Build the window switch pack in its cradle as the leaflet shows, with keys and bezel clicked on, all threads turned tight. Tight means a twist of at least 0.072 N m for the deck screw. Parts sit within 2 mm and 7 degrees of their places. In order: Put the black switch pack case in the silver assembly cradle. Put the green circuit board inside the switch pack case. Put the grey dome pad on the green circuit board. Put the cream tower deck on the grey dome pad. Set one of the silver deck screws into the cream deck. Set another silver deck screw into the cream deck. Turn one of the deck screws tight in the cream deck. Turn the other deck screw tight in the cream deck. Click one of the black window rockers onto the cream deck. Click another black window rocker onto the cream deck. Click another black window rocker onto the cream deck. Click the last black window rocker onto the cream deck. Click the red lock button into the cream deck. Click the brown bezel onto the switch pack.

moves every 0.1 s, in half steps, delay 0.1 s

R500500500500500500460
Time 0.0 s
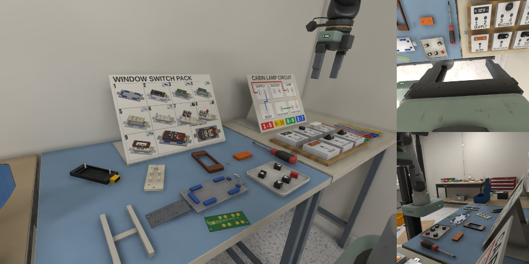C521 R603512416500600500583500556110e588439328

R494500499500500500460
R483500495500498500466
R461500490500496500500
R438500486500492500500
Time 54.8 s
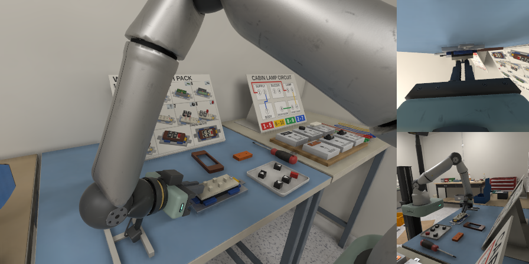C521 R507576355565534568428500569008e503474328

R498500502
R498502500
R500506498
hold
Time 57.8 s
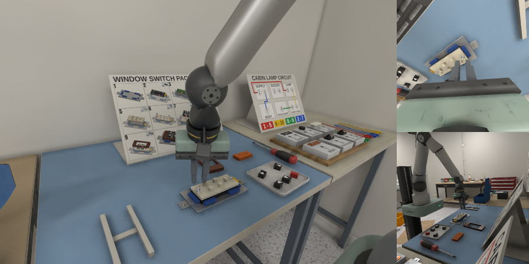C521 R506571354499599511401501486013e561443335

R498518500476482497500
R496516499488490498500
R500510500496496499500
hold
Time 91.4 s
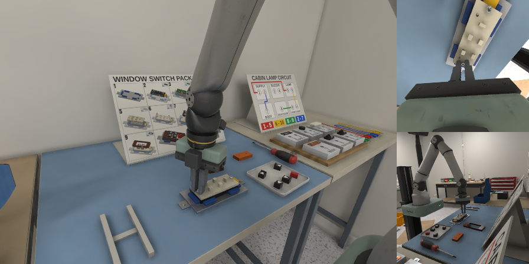C521 R506579354500600500581500442008e530443316

R500508498500540500500
R500506498500516500500
hold
R500506498500504500509
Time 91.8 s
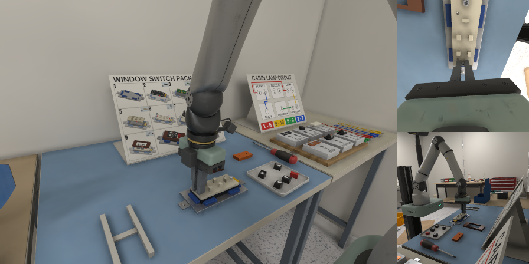C521 R506579354500600500566500425008e529443314

hold
hold
hold
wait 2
R501490496498502500497
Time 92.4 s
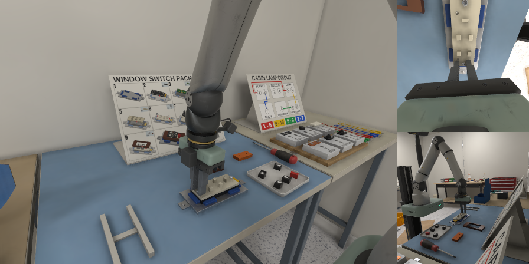C521 R506579354500600501565500424017e529443314

R503474496498500500500
R504470501500492500500
R504480503500480500500
R507492507500458500500
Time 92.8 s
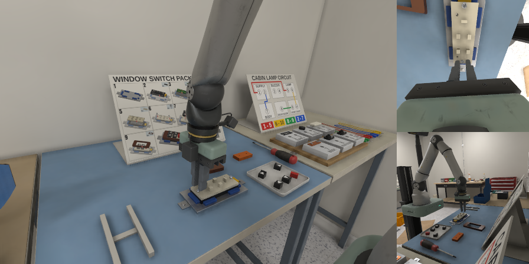C521 R506574354500600500571500429014e532440312

R512496511500438500500
R518500512500418500500
R520500512500404500500
R522500514500398500500
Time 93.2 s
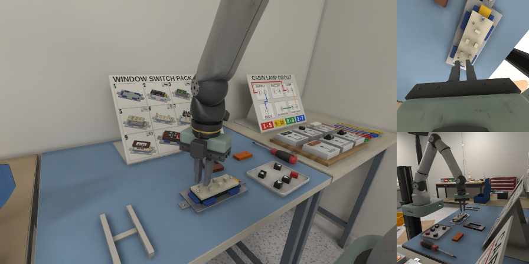C521 R510574357500600500598500481014e538439316

R522500514500396500500
R522500514500396500500
R522500514500396500500
R522500514500396500500
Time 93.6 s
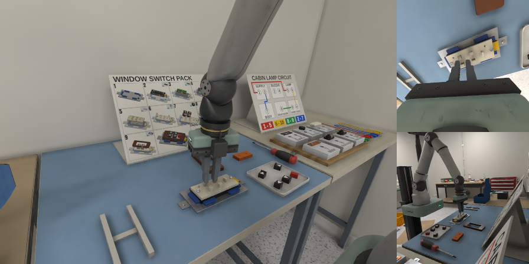C521 R515574360500600501582500557014e546439322

R520502514500398500500
R520502514500398500500
R522500514500396500500
R522500514500396500500e544504527
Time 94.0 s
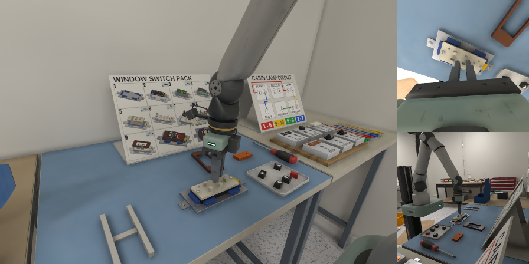C521 R519574363500600500527500596014e553439327

R522500514500396500500e544506527
R522500514500398500500e542506523
R522500514500398500500
R522500514500396500500
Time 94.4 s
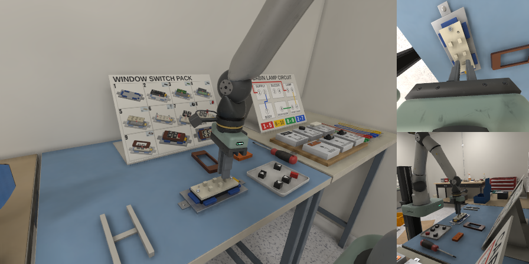C521 R523574366500600500450500587014e563441332

R520500514500400500500
R518502512500412500500
R515504509500426500500
R509506508500450500500
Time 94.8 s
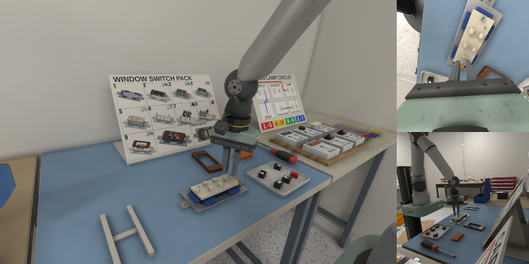C521 R528574369500600500406500533014e571443336

R505506503500470500500
R504506501500486500500
R502504500
hold
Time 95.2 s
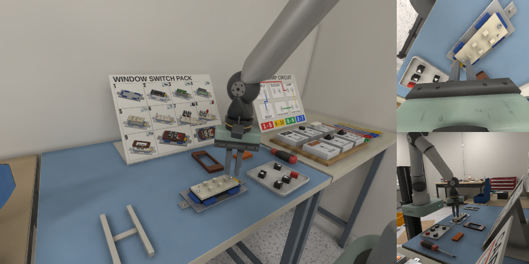C521 R529575369500600500401500513014e573444338

hold
hold
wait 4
R498506500
R498512502502500500500
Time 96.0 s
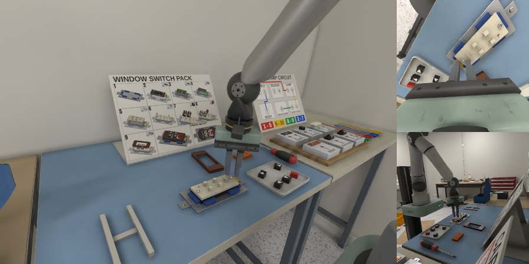C521 R529576369500600500401500513014e572444338

R500514502
R500512500
R500508500
R500502500500500500487
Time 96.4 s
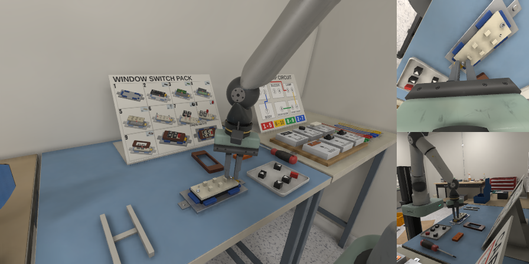C521 R529578370500600500401500513011e571445340

R500500500
hold
hold
R500500500500508500500
R500500500500546500500
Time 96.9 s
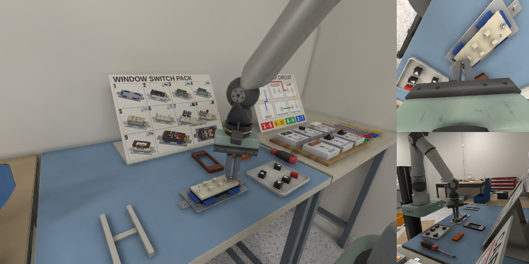C521 R529578370500600500401500516007e571445340

R500502500500588500500
R498502500500606500500
R500502500500610500500
R500502500500612500500
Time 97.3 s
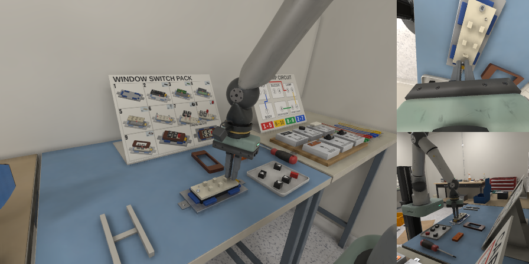C521 R529578370500600501430500571007e564443336

R500502498500612500500
R500502498500610500500
R500502498500608500500
R500502498498610500500
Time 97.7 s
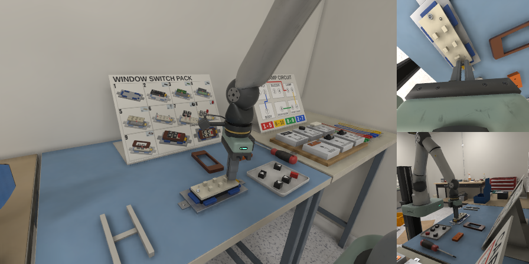C521 R529578370500600501507499600007e556442332

R500502498498610500500
R500502498500610500500
R500502498500610500500
R501502496498610500500
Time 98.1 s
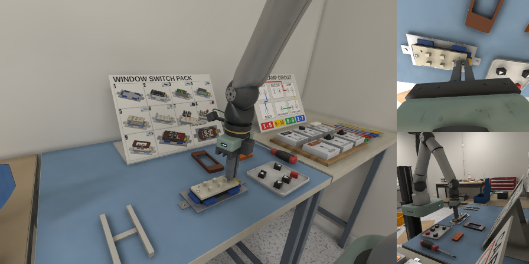C521 R529578370500600501585500552007e550441329

R501502496498610500500
R499502496500610500500
R499502496500610500500
R499502496498610500500
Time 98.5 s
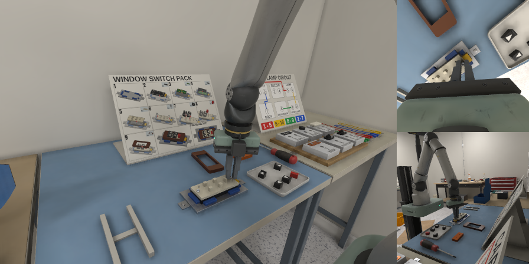C521 R529578370500600501596500470007e542442325

R499502496498610502500
R499502496500610502500
R496502497500608500500
R496502497498610500500
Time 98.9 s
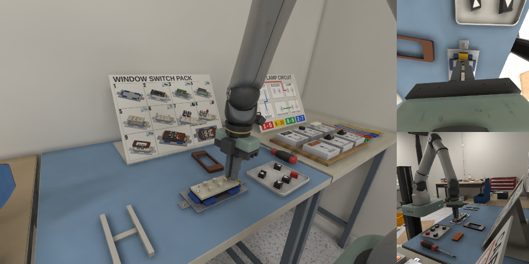C521 R529578370500600500542500409007e535443322

R496502497500610500500
R496502497500610500500
R496502497500602502500
R496502499500564502500
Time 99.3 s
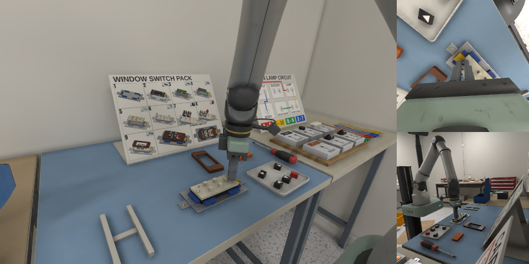C521 R529578370500600500462500408007e528445318

R496502497500522500510
R496502497500502500506
hold
R500502500
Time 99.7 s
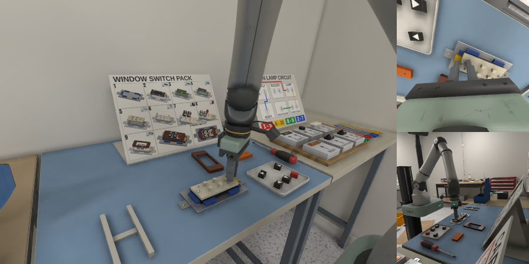C521 R529578369500600500453500412013e527445318

hold
hold
hold
R500496500500452500500
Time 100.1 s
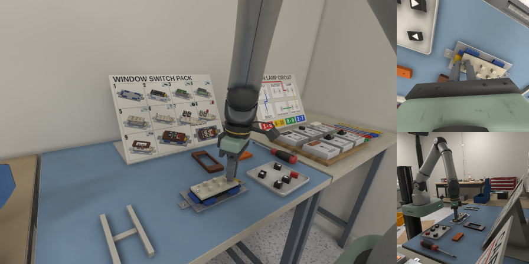C521 R529579369500600500457500410013e527445318

R500494500500406500500
R502496500500390500500
R500498500498390500500
R500500500498390500500
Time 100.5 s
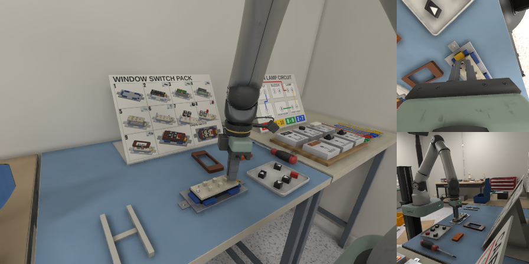C521 R529578369500600500528500404013e534443321

R500500500500390500500
R500500500500390500500
R500500500500390500500
R500500500500392502500
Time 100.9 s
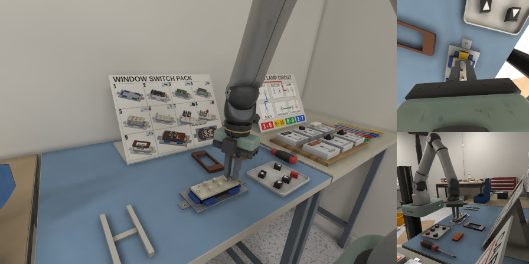C521 R529578370500600500591500458013e541442324

R500500500500390500500
R500500500500390500500
R500500500500390500500
R502500500500390500500
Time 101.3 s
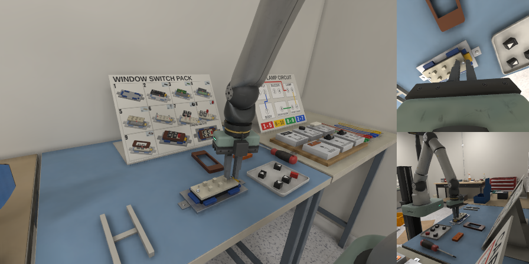C521 R529578370500600500587500549013e548441328

R500500500500390500500
R498500500498392500500
R500500500500390500500
R500500500500390500500
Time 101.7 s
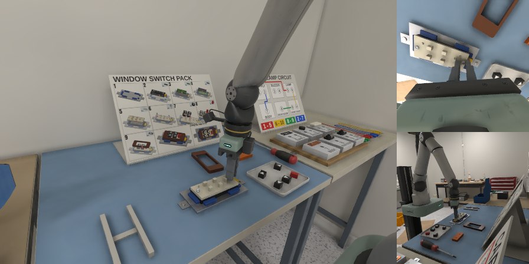C521 R529578370500600500521500598013e555441331

R500500500500390500500
R500500500500392500500
R500500500500390500500
R500500500500390500500
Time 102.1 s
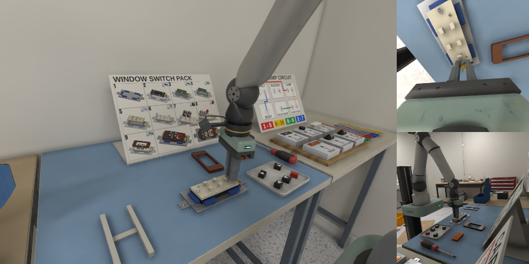C521 R529578370500600500441500581013e562442335

R500500500500390500500
R500504500500390500500
R500506500500398500500
R500504500500438500500
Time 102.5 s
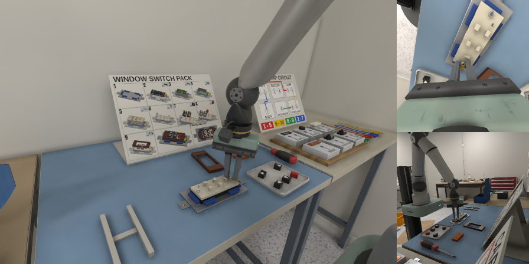C521 R529578370500600501401500517013e569445339

R500502500500480502487
hold
R500500500500500500500
hold
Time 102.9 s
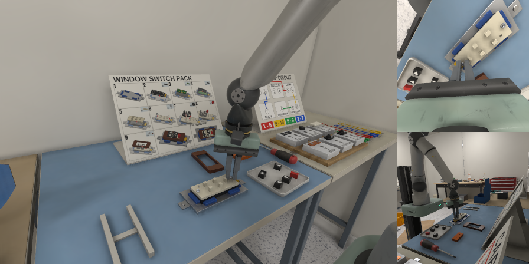C521 R529578370500600500401500513008e571445340

R500502500500508500500
R500502500500548500500
R500502500500590500500
R500502500500608500500
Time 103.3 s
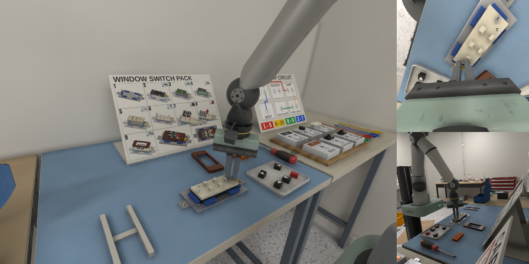C521 R529578370500600500411499546008e567444338

R500502500500610500500
R500502498498612500500
R500502498498612500500
R500502500500610500500
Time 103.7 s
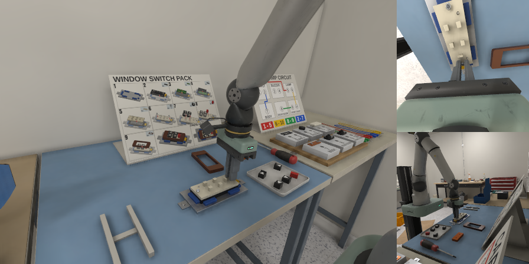C521 R529578370500600500476500597007e560442334

R500502498500610498500
R500502498498610500500
R500502498498610500500
R500502498500610500500
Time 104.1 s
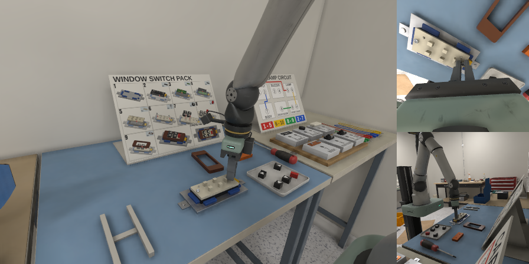C521 R529578370500600500565500576007e552442331

R500502498500610500500
R501502496498610500500
R501502496498610500500
R499502496498612500500
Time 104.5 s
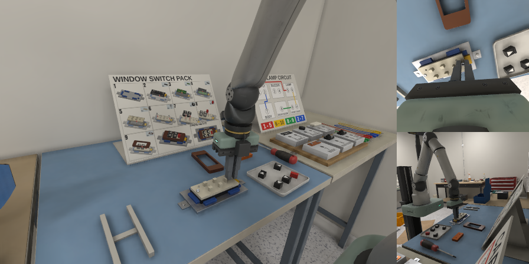C521 R529578370500600500600500502007e545442327

R499502496498610500500
R499502496500610500500
R499502496500610500500
R499502496500610500500
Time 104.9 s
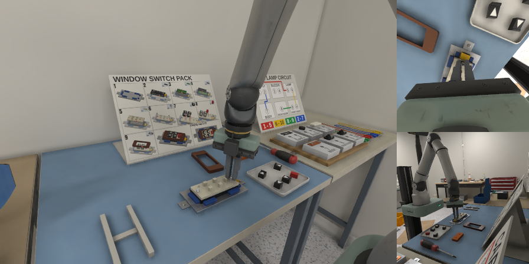C521 R529578370500600500568500427007e538442324

R496502497500610502500
R496502497500610502500
R496504497498610500500
R496504497498610500500
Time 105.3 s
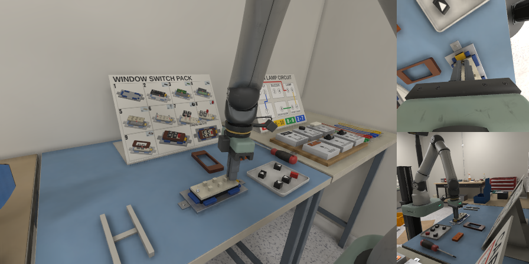C521 R529579370500600500490500400007e531444320

R496504497500602500500
R496502497500564500500
R496502497500522500510
R498502498500502502506
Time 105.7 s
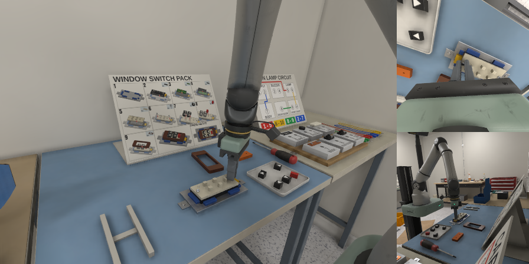C521 R529579370500600500453500412016e526446318

hold
R500502500500500500500
hold
hold
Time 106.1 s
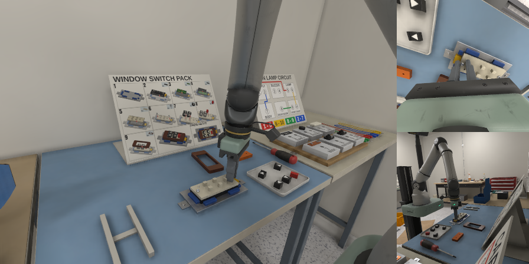C521 R529579369500600500453500412013e526446318

hold
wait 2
R500496500500452500500
R500492500500406500500
R500494500500390500500
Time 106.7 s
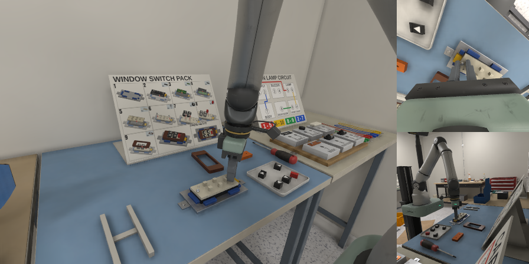C521 R529578369500600500497500400013e530444319

R500498500500390500500
R500500500500390500500
R500500500500390500500
R498500500500390500500
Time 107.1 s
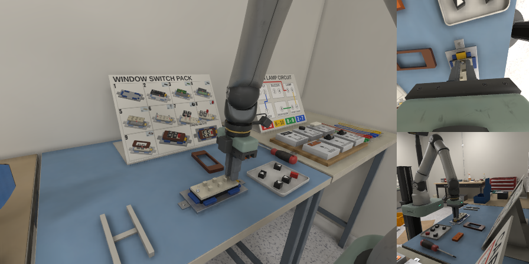C521 R529578369500600500573500431013e537442322

R500500500500390500500
R502500500498390500500
R500500500498390500500
R500500500500390500500
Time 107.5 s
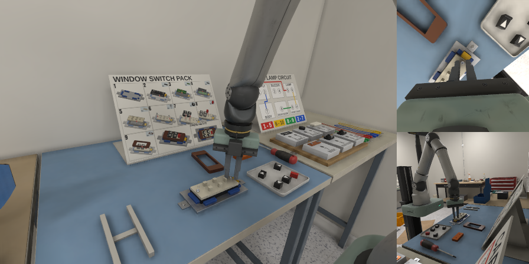C521 R529578369501600500600499509013e544441326

R500500500500390500500
R500500500500390500500
R500500500500390500500
R500500500500392500500
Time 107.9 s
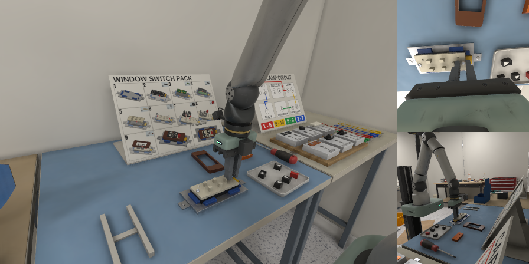C521 R529578369501600501560499580013e551441329

R500500500498390500500
R500500500498390500500
R500500500500390500500
R500500500500390502500
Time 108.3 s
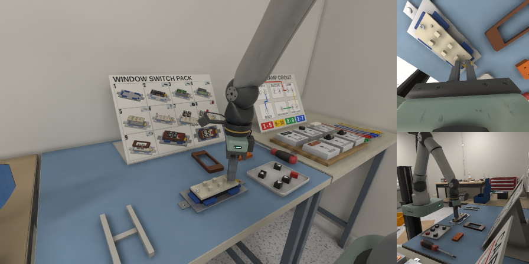C521 R529578369500600500479500598013e558442333

R500500500500390502500
R500500502500392500500
R500502500500390500500
R500504500500390500500
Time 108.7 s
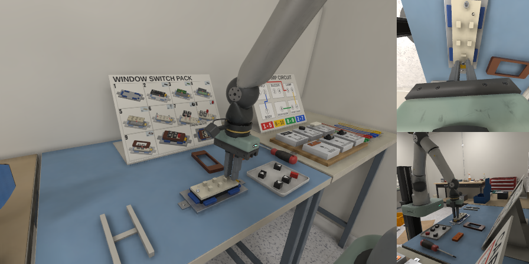C521 R529578370500600500413500550013e565443337

R500508500500398500500
R500506500500438500500
R500502498500480500487
R498502498
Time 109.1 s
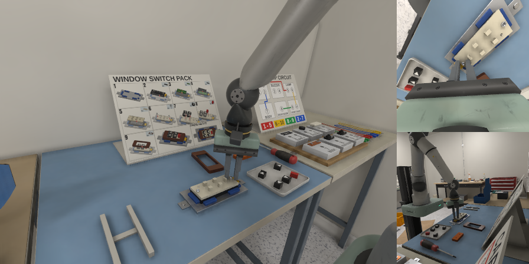C521 R529579370500600500401500513008e570445339

hold
hold
R498502500500508502500
R500502500500546502500
R500502500500588500500
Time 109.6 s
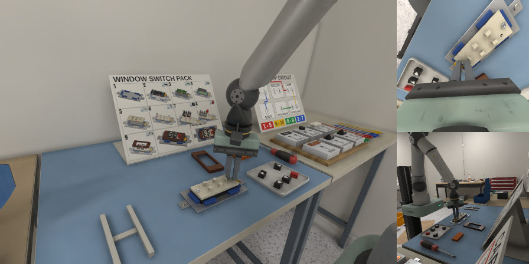C521 R529579370500600500404500528008e568445339

R500502500500608500500
R500502500500612500500
R500502500500612500500
R500502500500612500500
